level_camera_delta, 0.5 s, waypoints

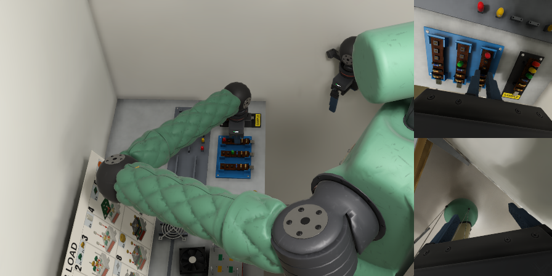R 363 1381 1161, -1 100 0, 68 1 74, 110. L 14 1467 1077, 0 100 0, 8 0 100, 15. Base. Camera 2359, -5 80 59, 100 6 0

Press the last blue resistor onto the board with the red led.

R500501501500500500500 L500504499500501500495 B500500500
